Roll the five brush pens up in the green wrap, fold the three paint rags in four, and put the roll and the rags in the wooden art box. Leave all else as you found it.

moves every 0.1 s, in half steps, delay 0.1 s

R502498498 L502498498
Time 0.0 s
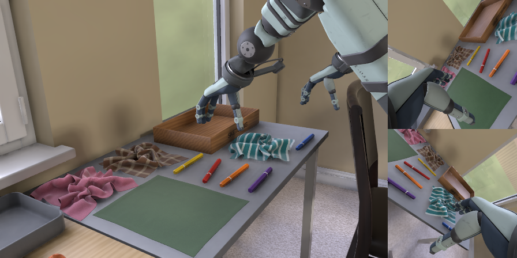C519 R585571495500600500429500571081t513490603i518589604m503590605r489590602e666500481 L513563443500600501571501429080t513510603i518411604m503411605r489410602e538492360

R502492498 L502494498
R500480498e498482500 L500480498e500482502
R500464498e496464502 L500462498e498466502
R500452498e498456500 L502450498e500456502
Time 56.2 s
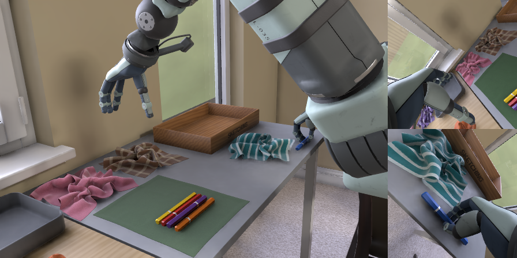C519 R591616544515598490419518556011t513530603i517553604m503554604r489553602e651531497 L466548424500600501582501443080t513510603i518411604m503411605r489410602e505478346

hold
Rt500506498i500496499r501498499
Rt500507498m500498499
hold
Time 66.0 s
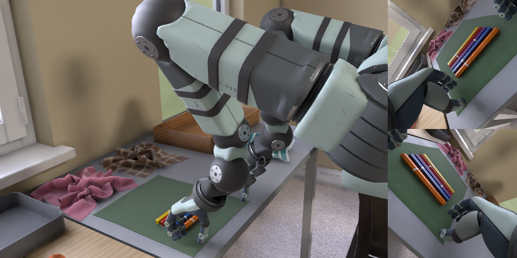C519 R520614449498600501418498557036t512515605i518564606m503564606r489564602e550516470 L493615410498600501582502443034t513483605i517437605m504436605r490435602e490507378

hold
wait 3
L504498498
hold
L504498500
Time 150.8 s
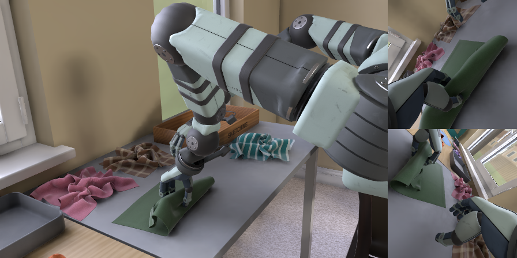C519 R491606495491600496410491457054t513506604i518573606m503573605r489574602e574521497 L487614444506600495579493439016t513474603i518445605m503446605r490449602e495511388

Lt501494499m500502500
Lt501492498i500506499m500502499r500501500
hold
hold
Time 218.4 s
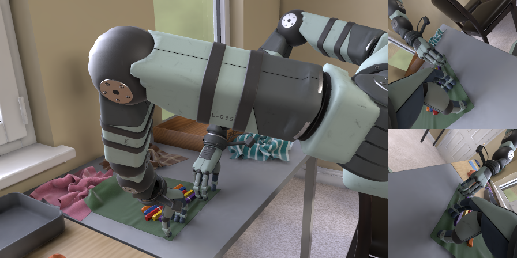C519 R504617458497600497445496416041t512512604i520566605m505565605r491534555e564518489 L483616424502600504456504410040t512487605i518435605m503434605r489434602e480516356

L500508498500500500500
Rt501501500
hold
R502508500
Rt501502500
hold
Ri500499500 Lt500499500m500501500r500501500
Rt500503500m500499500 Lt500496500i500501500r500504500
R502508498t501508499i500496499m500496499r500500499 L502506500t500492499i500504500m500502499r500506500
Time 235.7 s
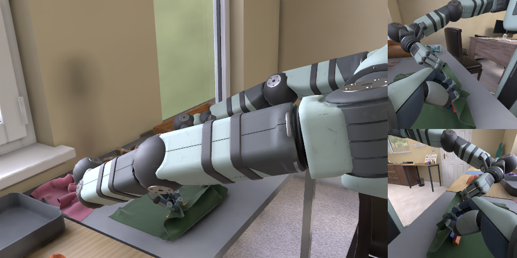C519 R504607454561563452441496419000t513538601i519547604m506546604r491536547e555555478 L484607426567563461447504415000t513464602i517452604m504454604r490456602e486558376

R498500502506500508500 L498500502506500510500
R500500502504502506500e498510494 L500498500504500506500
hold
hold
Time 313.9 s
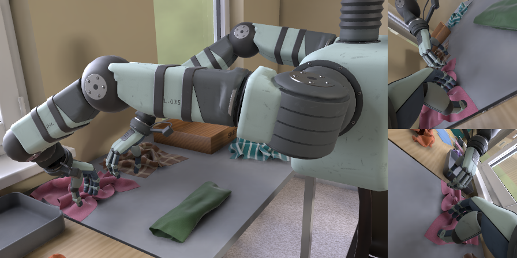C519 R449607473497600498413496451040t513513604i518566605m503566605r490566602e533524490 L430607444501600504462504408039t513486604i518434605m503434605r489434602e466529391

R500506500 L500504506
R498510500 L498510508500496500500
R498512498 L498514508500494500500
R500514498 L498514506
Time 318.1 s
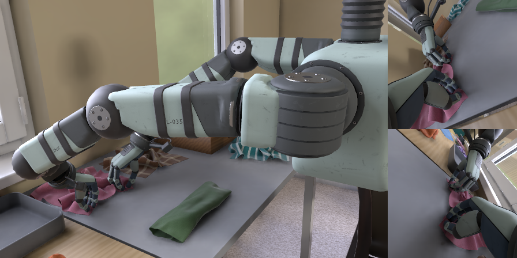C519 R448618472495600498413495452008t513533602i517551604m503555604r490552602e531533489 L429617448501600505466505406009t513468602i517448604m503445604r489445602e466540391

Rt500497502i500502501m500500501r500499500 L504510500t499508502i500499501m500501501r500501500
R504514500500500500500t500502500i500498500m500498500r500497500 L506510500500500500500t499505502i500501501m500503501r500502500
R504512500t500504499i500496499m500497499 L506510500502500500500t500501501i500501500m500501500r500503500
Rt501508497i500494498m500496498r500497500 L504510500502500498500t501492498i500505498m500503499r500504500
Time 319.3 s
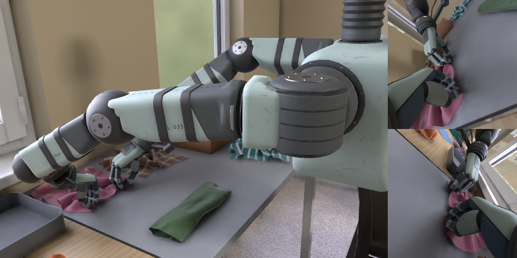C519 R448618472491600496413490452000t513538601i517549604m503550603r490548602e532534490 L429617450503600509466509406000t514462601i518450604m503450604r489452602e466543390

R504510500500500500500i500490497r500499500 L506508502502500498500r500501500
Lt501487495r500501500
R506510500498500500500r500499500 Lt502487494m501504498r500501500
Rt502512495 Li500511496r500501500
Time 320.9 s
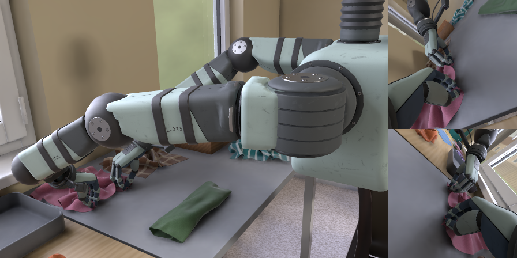C519 R448617473492600495414490450000t513539601i518548605m503549604r490545603e533533491 L429616450504599510465511407000t514461602i517450605m504451604r489454602e466543389

R506464502500490500500 L510466498500504500500
R506460502502490498500 L508462496498504502500
R508458502502490498500 L510458496498504502500
R510450502500490498500 L514450496498506500500
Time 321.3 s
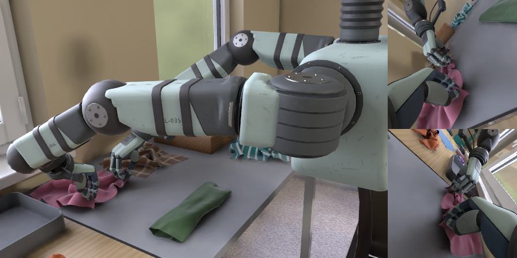C519 R449608473493600496419492442000t513540601i518547605m503549604r490545603e534526491 L430608449504600509462510408000t514461602i517450604m504451604r489455602e466534390

R514444504500488498500 L516444496t501487494
R516438504500488498500 L518436493500506500500
R518434501500488500500 L520432493498506500500
R520430501502488500500 L520430491498506500500i500512496
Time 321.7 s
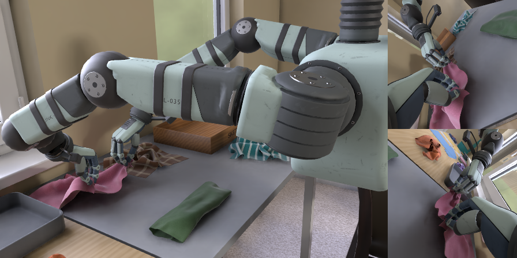C519 R451598474495600495423493436000t513540601i518547605m503549604r490545603e536520492 L432598448504600508459509409000t514461602i517450605m504451604r489455602e467525390

R522430501502488498500 L520430491498506502500
R522432501500490498500r500499500 L520432491m500505498
R524436501500490498500 L520436493498504500500t501486493
R524440503500492498500i499490496 L522440493498506500500
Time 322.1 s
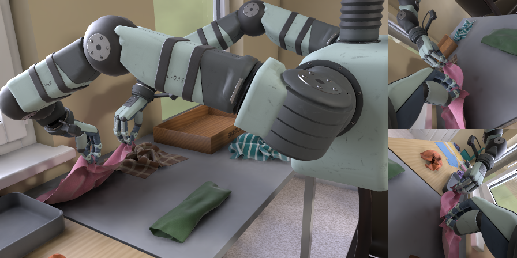C519 R455583474495600496429494430000t513540601i518547604m503549604r490545603e540510493 L435583446504600507456507411000t514461602i518451605m504452604r489455602e470512390

R524442503500494500500 L522442493m500505498
R526442503500494500500 L524440497500504500500
R530440505500494500500 L530440499500504500500
R534440505500494498500 L532440501498504500500e520460487
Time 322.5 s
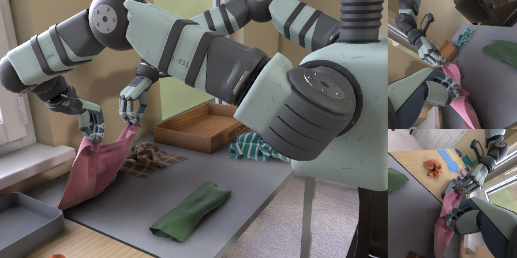C519 R460570475496600496433494426000t513540601i518547604m503549604r490544602e545501494 L439570445504600506453507412000t514461602i518451605m503452604r489455602e474503389

R536440505502494498500 L534438501498504500500
R536440507502494500500 L536440501500504500500
R538442505 L536442503500504500500
R536446505500496498500 L534446505
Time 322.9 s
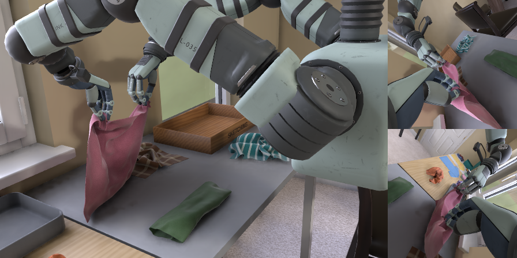C519 R467557477497600497436495423000t513540601i518547604m503549604r490544602e553493494 L446556446504600505450506414000t514461602i518451605m503452604r489455602e479493386

R532450507500496498500 L532450505498502500500
R530456505e526488509 L530458505500504500500
R526464503500498500500 L526464503
R520474503 L520474503
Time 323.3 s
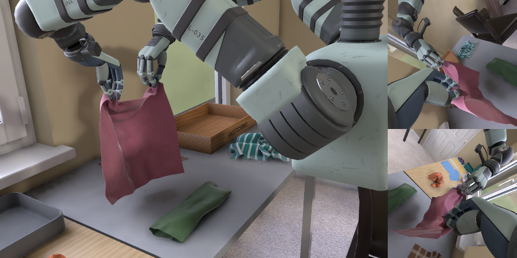C519 R474546478497600497438496422000t513540601i518547604m503549604r490544602e560487495 L453546447504600504448506415000t514461602i518451605m503452604r489455602e484487385

R514482502500498500500 L514482502
R508490500 L508490500
hold
hold
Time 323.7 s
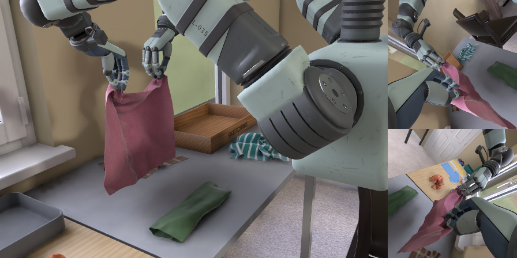C519 R477542479497600497439496421000t513540601i518547604m503549604r490544602e563486496 L456542448504600504448506415000t514461602i518451605m503452604r489455602e486485384

hold
hold
hold
R502498496 L500500498
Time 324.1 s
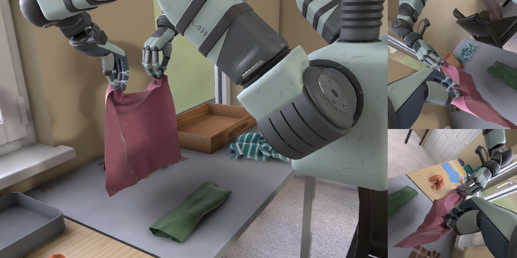C519 R477542479498600497439496421000t513540601i518547604m503549604r490544602e563486496 L456542448504600504448506415000t514461602i518451605m503452604r489455602e486485384

hold
R502500498 L502500498
hold
L504498498498500502500
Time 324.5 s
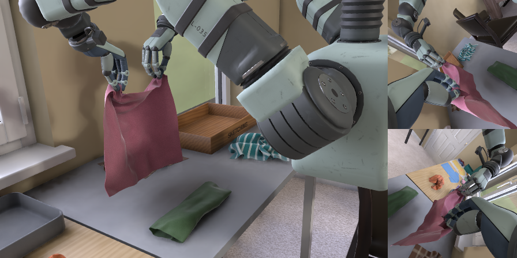C519 R477542478498600497439496421000t513540601i518547604m503549604r490544602e563486495 L455542447504600504448506415000t514461602i518451605m503452604r489455602e486485384

hold
hold
hold
hold
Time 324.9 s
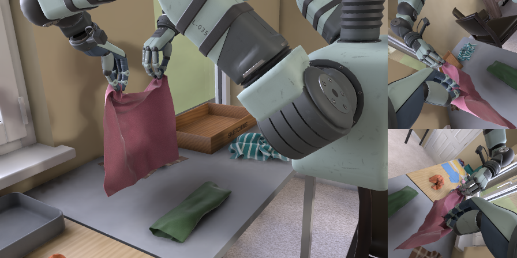C519 R477542478498600497439496421000t513540601i518547604m503549604r490544602e563486495 L455542447503600504448505415000t514461602i518451605m503452604r489455602e486485385

hold
hold
hold
hold
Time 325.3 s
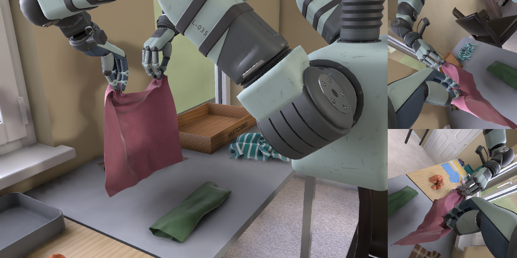C519 R477542478498600497439496421000t513540601i518547604m503549604r490544602e563486495 L455542447503600504448505415000t514461602i518451605m503452604r489455602e486485385

hold
hold
hold
hold
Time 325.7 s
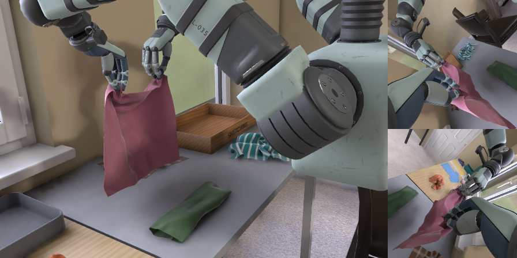C519 R477542478498600497439496421000t513540601i518547604m503549604r490544602e563486495 L455542447503600504448505415000t514461602i518451605m503452604r489455602e486485385

hold
hold
hold
hold
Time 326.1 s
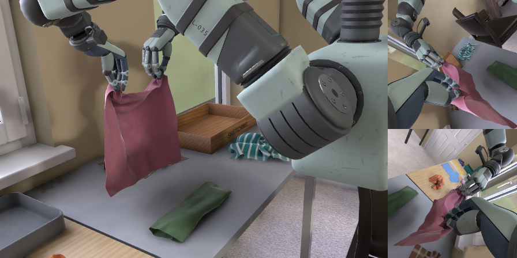C519 R477542478498600497439496421000t513540601i518547604m503549604r490544602e563486495 L455542447503600504448505415000t514461602i518451605m503452604r489455602e486485385

hold
hold
hold
hold
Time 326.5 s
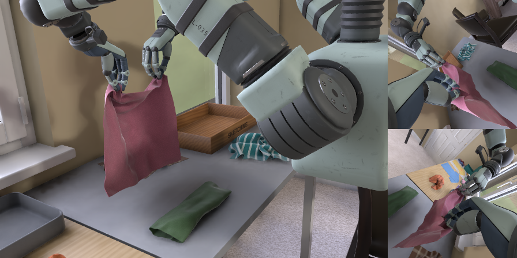C519 R477542478498600497439496421000t513540601i518547604m503549604r490544602e563486495 L455542447503600504448505415000t514461602i518451605m503452604r489455602e486485385

R508500498 L506500494
R514500496 L510502490
R520502491 L516502486502502500500
R524504491500498500500 L519502481
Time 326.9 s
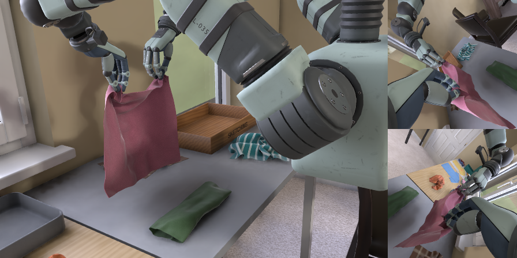C519 R478542478498600497439496421000t513540601i518547604m503549604r490544602e564485496 L456542446503600504448505415000t514461602i518451605m503452604r489455602e487484385

R528504491 L521504479500502500500
R530504489 L521506477
R532506489500498500500 L523506477
R532506489 L523504475500502500500
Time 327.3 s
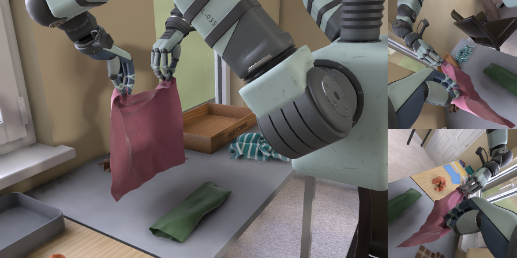C519 R483544476498600497440496420000t513540601i518547604m503549604r490544602e569483496 L460543442503600504447505416000t514461602i518451605m503452604r489455602e491480384

R532506489 L521506475
R530504489500498500500 L519506477500502500500
R526504491 L517504481
R522504491 L517502483
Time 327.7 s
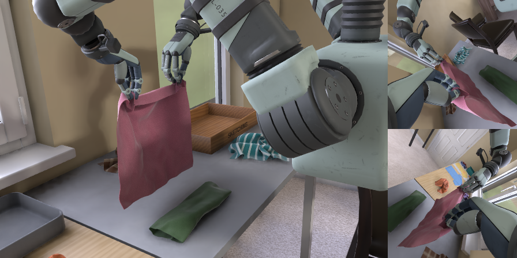C519 R490545474498600497441496419000t513540601i518547604m503549604r490544602e574481496 L464545437503600504446505416000t514461602i518451605m503452604r489455602e496477383

R518502493 L514502486
R512500496 L510502490r500501500
R506500498
hold
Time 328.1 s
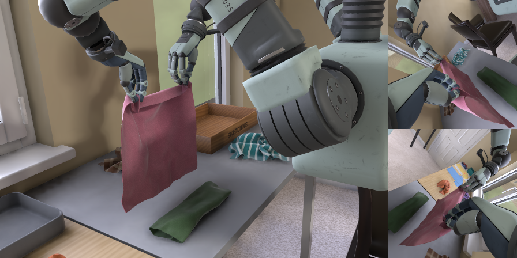C519 R493546473498600497441496419000t513540601i518547604m503549604r490544602e577480497 L467545435503600504446505416000t514461602i518451605m503452604r489455602e499475383

hold
hold
hold
hold
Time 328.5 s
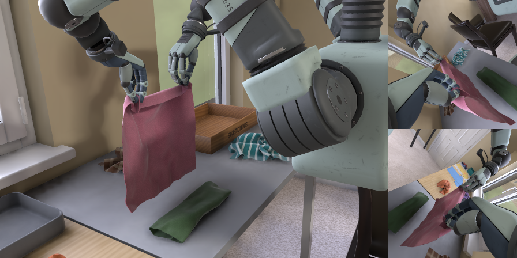C519 R493546473498600497441496419000t513540601i518547604m503549604r490544602e577480497 L467546435503600504446505416000t514461602i518451605m503452604r489456602e499475383

hold
hold
hold
hold
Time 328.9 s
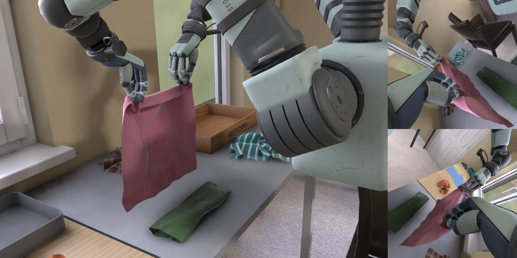C519 R493546473498600497441496419000t513540601i518547604m503549604r490544602e577480497 L467546435503600504446505416000t514461602i518451605m503452604r489456602e499475383

hold
hold
hold
hold
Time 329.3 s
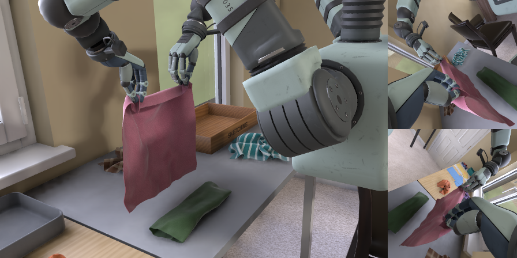C519 R493546473498600497441496419000t513540601i518547604m503549604r490544602e577480497 L467546435503600504446505416000t514461602i518451605m503452604r489456602e499475383

hold
R502500498 L502500498
R504508498 L504508498
R504518498 L504518498
R504526498 L504526498
R504532498 L504532498
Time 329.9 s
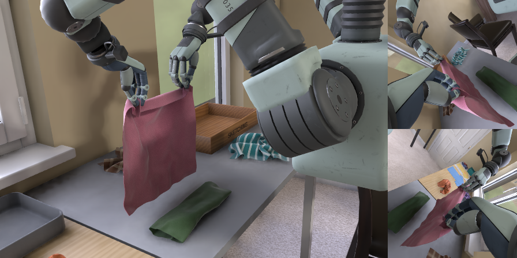C519 R494549473498600497441496419000t513540601i518547604m503549604r490544602e577480497 L467548434503600504446505416000t514461602i518451605m503452604r489456602e498475384

R502534500 L502534500
R498532502 L498532500
R490530508 L490532506
R482532513 L482532513
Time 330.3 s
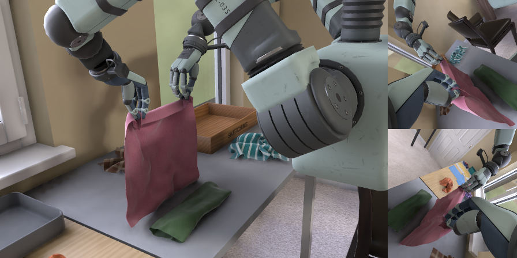C519 R493556473498600497442496419000t513540601i518547604m503549604r490544602e574482498 L467556435504600504446505416000t514461602i518451605m503452604r489456602e497477387

R478532515 L478530515
R479530517 L476528515
R479528517 L478528515
R478526515 L480528515
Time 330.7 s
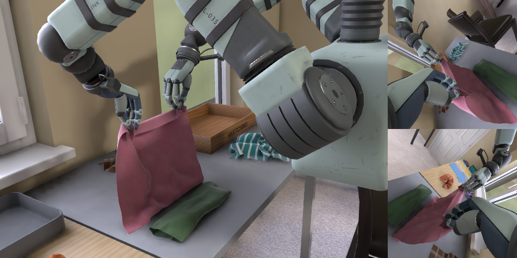C519 R488563477498600497441496419000t513540601i518547604m503549604r490544602e568486499 L461563438504600504445505416000t514461602i518451605m503452604r489456602e491483390

R479526517 L478526515
R479526517 L477526517
R479524517 L477526517
R477524517 L479524517
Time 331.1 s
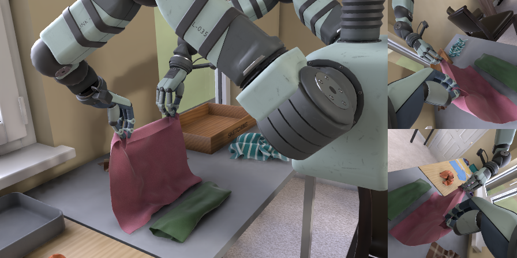C519 R482570481498600496441496419000t513540601i518547604m503549604r490544602e561493501 L455570443504600504446505416000t514461602i518451605m503452604r489456602e484491392

R479524517 L478522515
R479524517502500500500 L478522515500500502500
R479524517 L478524515
R479524517 L479524517
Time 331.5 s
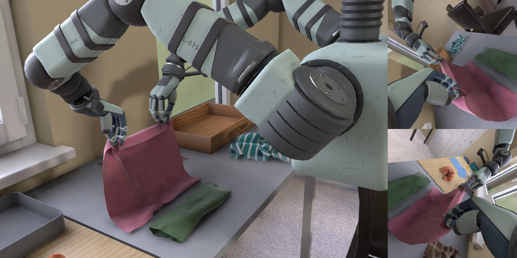C519 R476575485498600497441496419000t513540601i518547604m503549604r490544602e555498501 L450575446503600504445505416000t514461602i518451605m503452604r489456602e479498393

R477524517 L477526517
R477526517 L475526517
R477526519 L475528517
R477526519 L477526519
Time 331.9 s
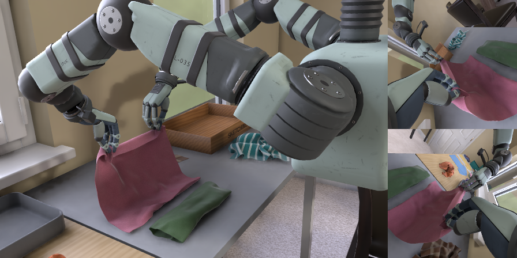C519 R471581488498600497441496419000t513540601i518547604m503549604r490544602e551504501 L445580450503600504445505416000t514461602i518451605m503452604r489456602e475505393

R477524517 L479524519
R479524517 L481524517
R482520515 L482522513
R484516512 L484516510
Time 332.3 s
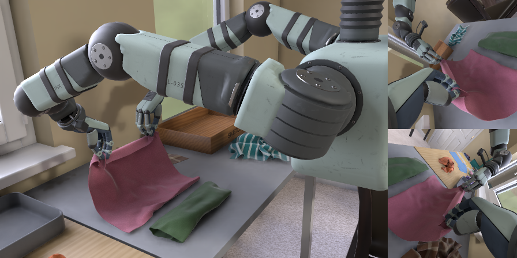C519 R466586492498600497441496419000t513540601i518547604m503549604r490544602e546512501 L439586454503600504445505416000t514461602i518451605m503452604r489456602e470516393

R490512508 L490510508
R494508504 L494508504
hold
hold
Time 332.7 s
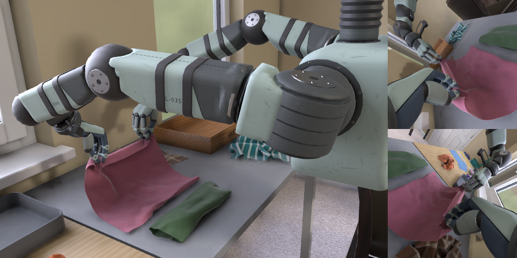C519 R463589494498600497441496419000t513540601i518547604m503549604r490544602e543517501 L436589456503600504446505416000t514461602i518451605m503452604r489456602e468525393

hold
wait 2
R502500500500498500500
hold
L508498500
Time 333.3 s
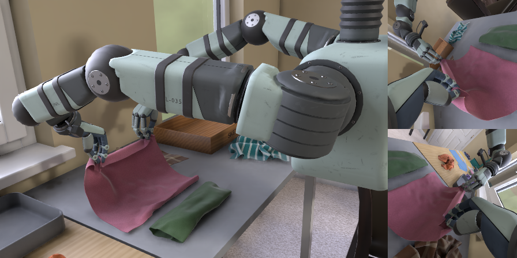C519 R463589494498600497442496419000t513540601i518547604m503549604r490544602e543518501 L436588456503600504446505416000t514461602i518451605m503452604r489456602e468525393

hold
hold
L504498498
hold
hold
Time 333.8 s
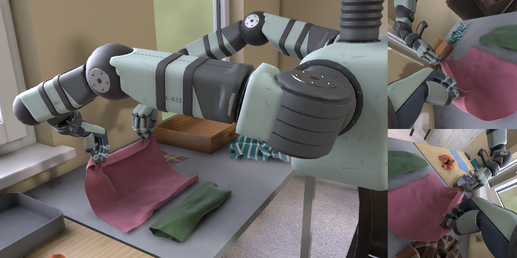C519 R463589494498600497442496419000t513540601i518547604m503549604r490544602e543518501 L436589456503600504445505416000t514461602i518451605m503452604r489456602e468525393

hold
R504490498 L504490498
R502480498502500502500 L504480496
R502472498 L506472496
R502468498 L506468496502500502500
